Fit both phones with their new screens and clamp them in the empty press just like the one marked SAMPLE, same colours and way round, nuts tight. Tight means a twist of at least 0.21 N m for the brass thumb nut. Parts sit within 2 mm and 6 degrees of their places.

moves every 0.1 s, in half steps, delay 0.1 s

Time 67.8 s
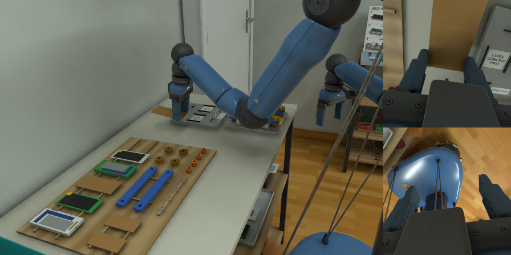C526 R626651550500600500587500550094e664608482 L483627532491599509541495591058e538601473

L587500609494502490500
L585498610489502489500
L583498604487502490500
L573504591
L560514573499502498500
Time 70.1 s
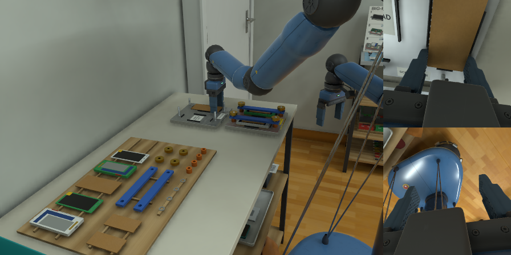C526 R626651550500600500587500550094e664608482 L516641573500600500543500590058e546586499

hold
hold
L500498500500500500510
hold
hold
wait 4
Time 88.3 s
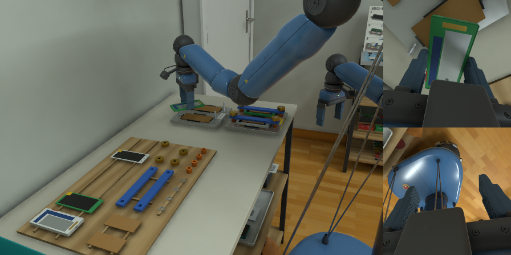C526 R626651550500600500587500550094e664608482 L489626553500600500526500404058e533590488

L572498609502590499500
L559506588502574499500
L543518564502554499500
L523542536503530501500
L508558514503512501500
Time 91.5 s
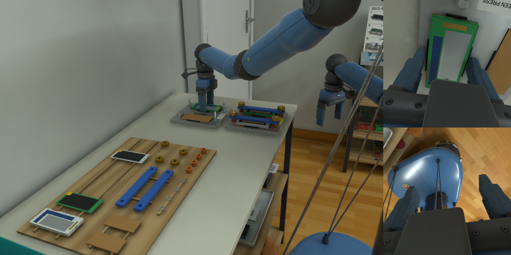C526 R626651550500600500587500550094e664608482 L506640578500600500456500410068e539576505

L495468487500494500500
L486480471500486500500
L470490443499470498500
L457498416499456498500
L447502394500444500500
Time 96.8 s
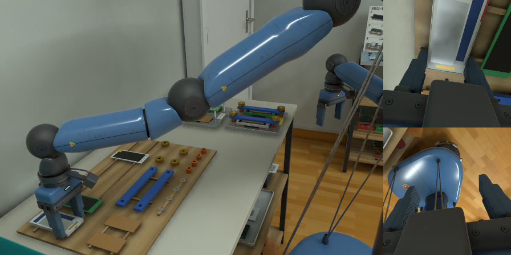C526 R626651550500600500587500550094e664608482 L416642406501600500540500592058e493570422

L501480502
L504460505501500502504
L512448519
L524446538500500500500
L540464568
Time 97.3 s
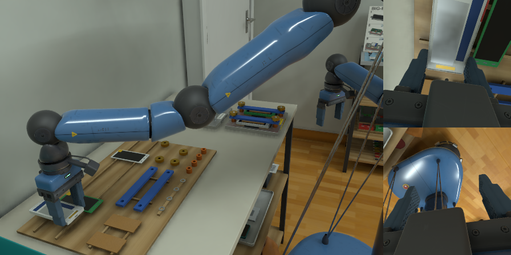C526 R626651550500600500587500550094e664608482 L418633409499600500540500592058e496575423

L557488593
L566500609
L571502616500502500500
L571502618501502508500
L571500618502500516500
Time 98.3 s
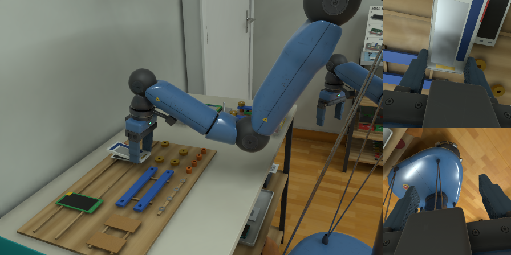C526 R626651550500600500587500550094e664608482 L454630468484599503541503591058e531606446

L569500619509502501500
L571502618508500499500
L572500620508500499500
L570500620507502497500
L570500620504502494500
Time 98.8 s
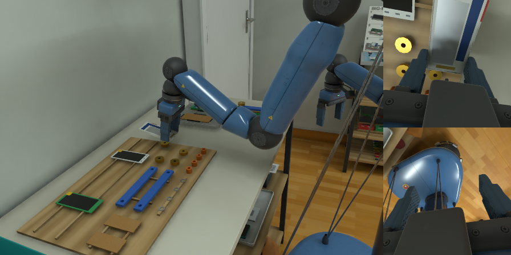C526 R626651550500600500587500550094e664608482 L474630500484598510542498591058e542609454

L570500620503502492500
L570500620503502492500
L569500619501502491500
L571500616496502491500
L566500609494502491500
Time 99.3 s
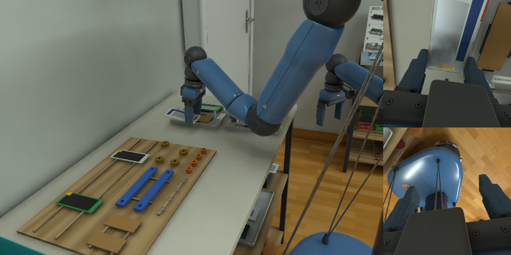C526 R626651550500600500587500550094e664608482 L493630532492599510543494590058e544606468

L555504594493500492500
L537522565489500489500
L522538539487500490500
L509538518491500495500
L501528504
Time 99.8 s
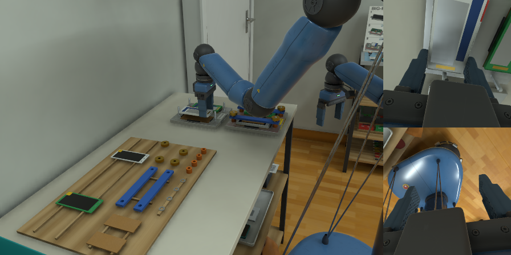C526 R626651550500600500587500550094e664608482 L505636551500600500543500590058e543598483

L499512498
hold
L500498500
hold
hold
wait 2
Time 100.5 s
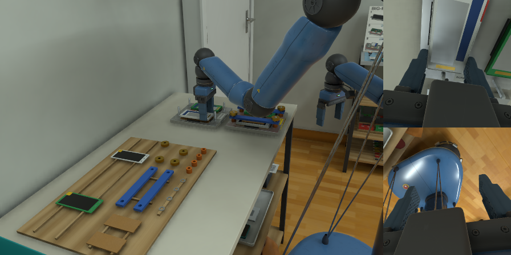C526 R626651550500600500587500550094e664608482 L505639551500600500543500590058e544598483

L500502500
L499504503
L498506501
L500506500
hold
L502502499
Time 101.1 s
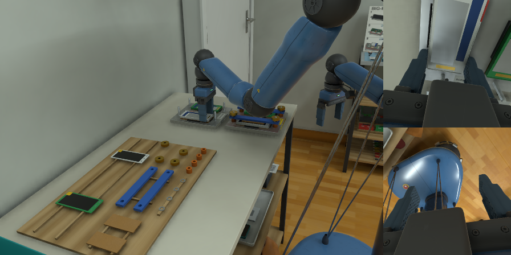C526 R626651550500600500587500550094e664608482 L505640551500600500543500590058e544598483

hold
L500500500
hold
hold
L500498500500500500510
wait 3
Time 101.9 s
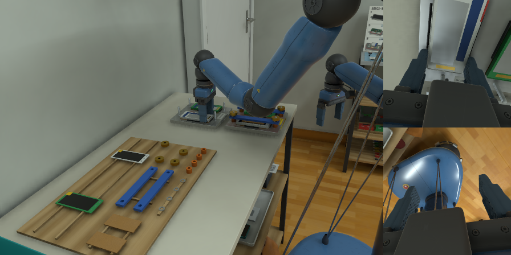C526 R626651550500600500587500550094e664608482 L505640551500600500543500590058e544598483

hold
hold
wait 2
L500482500
L499466496
L493468488502500499500
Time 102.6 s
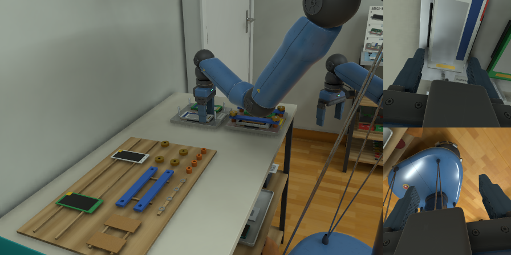C526 R626651550500600500587500550094e664608482 L505639551500600500543500590068e544598483

L483478474503500501500
L462490449506500504500
L444498421507500506500
L429500399507498508500
L422500391506498509500
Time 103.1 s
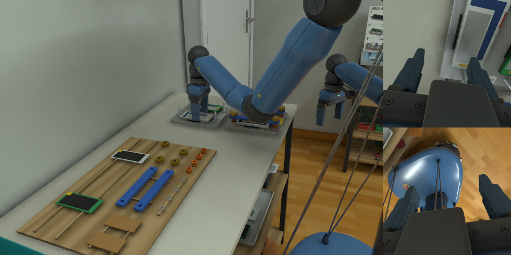C526 R626651550500600500587500550094e664608482 L497634540497600504543498590068e542601476

L419500386502498506500
L419500386500500504500
L419500386498500505500
L419500386497498503500
L419500386496498500500
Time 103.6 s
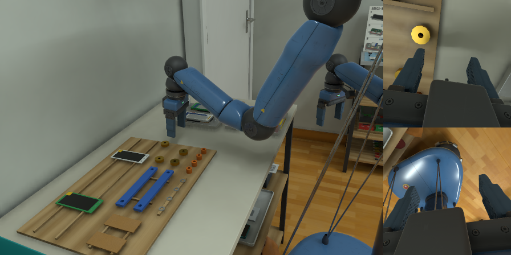C526 R626651550500600500587500550094e664608482 L475634509492599507542497591068e538606461

L418500387493498499500
L418502387492498497500
L418502387493500494500
L418500387494500491500
L418500387496498489500
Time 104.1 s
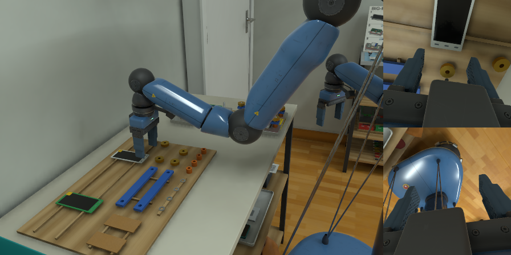C526 R626651550500600500587500550094e664608482 L452634478495600502541500591068e526602452

L419500386497498493500
L419502386
L418502389
L422500391
L431498405498498501500
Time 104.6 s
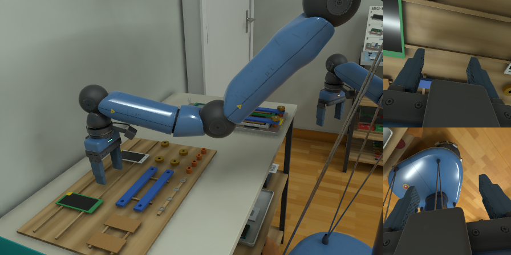C526 R626651550500600500587500550094e664608482 L429635446501600501540499592068e508590441

L444500426
L464500454
L483498479
L493498494
hold
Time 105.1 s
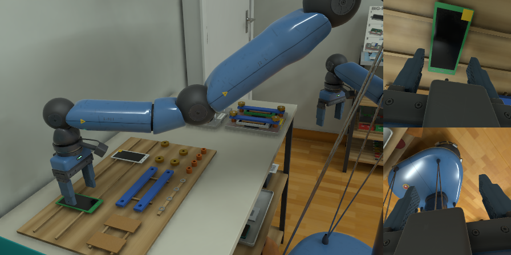C526 R626651550500600500587500550094e664608482 L417635429501600500539499592068e496577433

hold
hold
hold
L500504500
L500512500
L500522500
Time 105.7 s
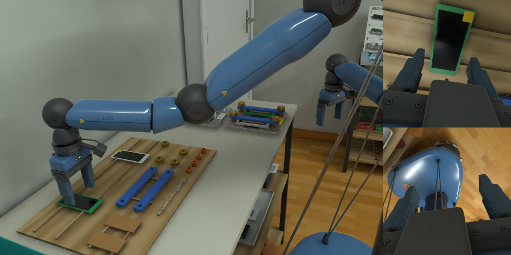C526 R626651550500600500587500550094e664608482 L417636429500600500539500592068e496577433

L500530500
L500526500
L500516500
L500506500
hold
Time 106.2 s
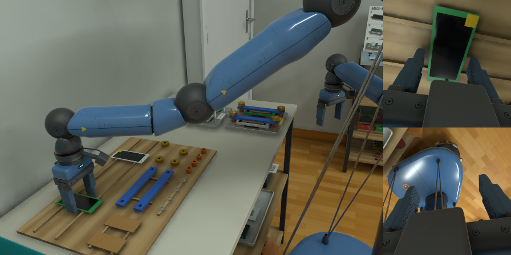C526 R626651550500600500587500550094e664608482 L417642429501600500539500592068e496576433

hold
L500500500500500500482
hold
hold
hold
hold
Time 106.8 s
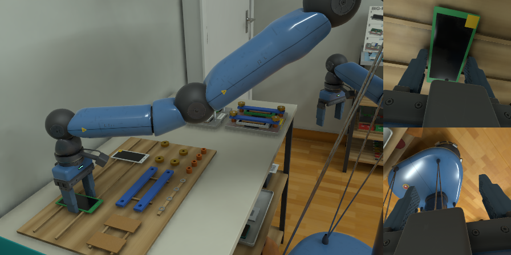C526 R626651550500600500587500550094e664608482 L416642429500600500539500592055e496576433

hold
L502498499500500500495
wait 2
L500500500
hold
L500496500
L501482502
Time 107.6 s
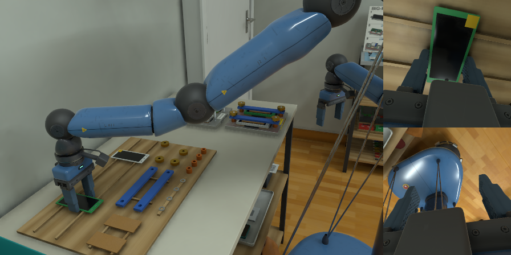C526 R626651550500600500587500550094e664608482 L417642429501600500539500592054e496576433

L504462505
L512436519
L523422536
L540444566500502500500
L554476590
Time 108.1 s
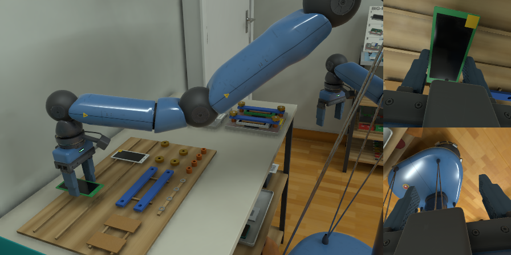C526 R626651550500600500587500550094e664608482 L419630433500600500539500592054e499580435

L564494606501500502500
L567500613502500506500
L570502614504502511500
L570500614506502515500
L570500614505500513500
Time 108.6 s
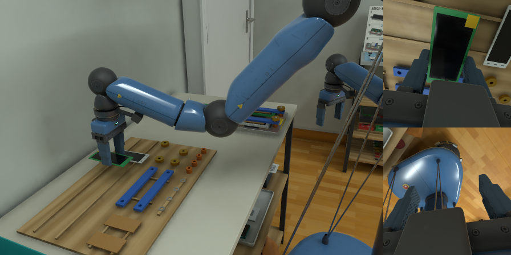C526 R626651550500600500587500550094e664608482 L436626461494600501541501591054e514595447

L570500614506500509500
L569502612507502506500
L567502613508502503500
L567500613507502501500
L567498613506502498500
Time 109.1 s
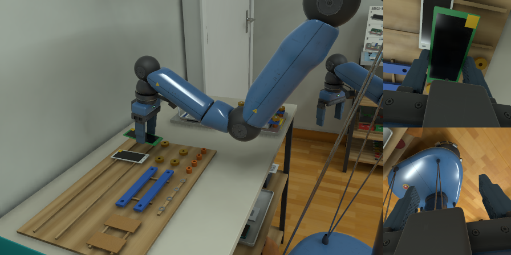C526 R626651550500600500587500550094e664608482 L455627492486599506541500591054e529603457

L569500612505502496500
L569500612502500495500
L567500613501500493500
L567498613501502491500
L567500611496502491500
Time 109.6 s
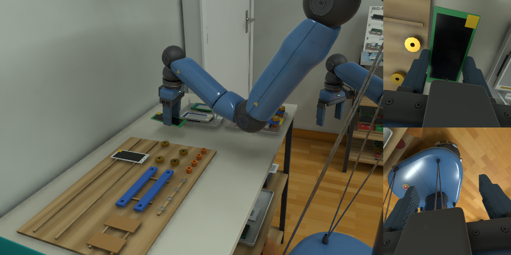C526 R626651550500600500587500550094e664608482 L474627523489599509542496591054e535602469

L567500611494502490500
L567498613491502489500
L569498612489500489500
L568504610493500492500
L565514607
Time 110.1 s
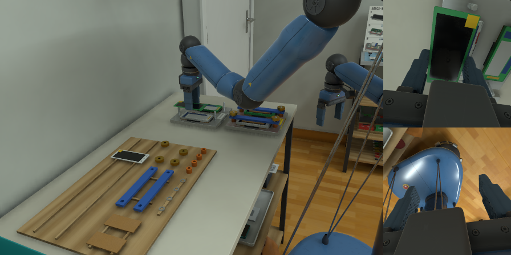C526 R626651550500600500587500550094e664608482 L493627554499600501542500591054e536591489

L555534594
L545552574
L527546545502502499500
L512530523
L501516508
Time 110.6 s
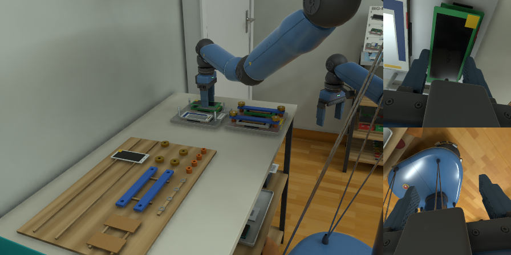C526 R626651550500600500587500550094e664608482 L508636576500600499543501590054e540579504

hold
hold
hold
hold
hold
hold
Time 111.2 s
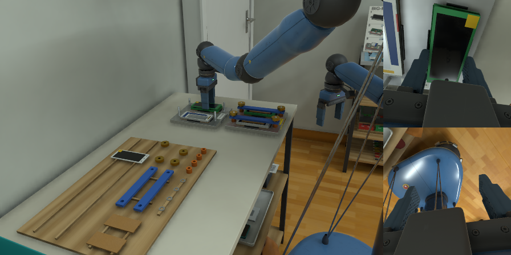C526 R626651550500600500587500550094e664608482 L508638577501600500543500590054e540578504

L502502499
L502504499
hold
hold
L500500500
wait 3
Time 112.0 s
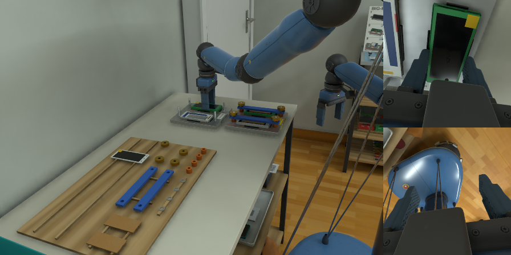C526 R626651550500600500587500550094e664608482 L508639577501600500543500590054e540578504

L500500500501500502510
hold
hold
hold
hold
hold
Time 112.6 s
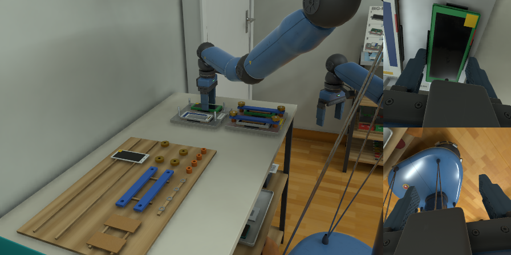C526 R626651550500600500587500550094e664608482 L508639577500600500543500590064e541578504

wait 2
L499482498500500500504
L496466495
L487472484
L475486465
L456494440
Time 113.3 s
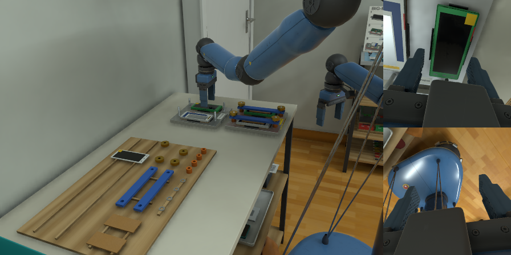C526 R626651550500600500587500550094e664608482 L507634576500600500544500590068e540580503

L439498419499498498500
L427500404
L423500400
L424500397498498501500
L424500397
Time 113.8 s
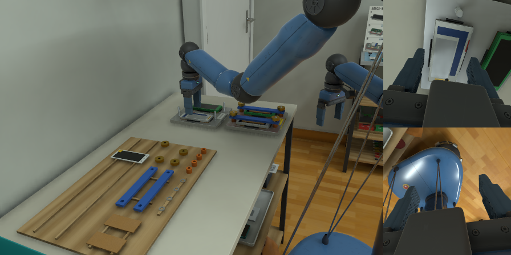C526 R626651550500600500587500550094e664608482 L490634554501600501543499590068e534590489

L422500398
L422500398
L422502398500498500500
L422502398
L422502398498498501500
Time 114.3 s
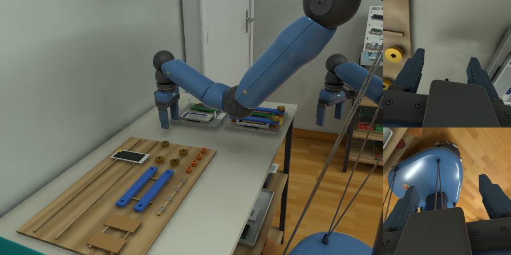C526 R626651550500600500587500550094e664608482 L468634525501600501541499591068e527595475

L425502399
L425504399
L426504403501498502500
L436502416
L449502432498498501500
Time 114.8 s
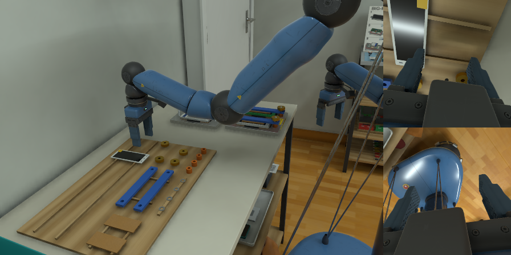C526 R626651550500600500587500550094e664608482 L447635498500600501540499592068e517593463

L468500457
L485500478
L495498493
hold
hold
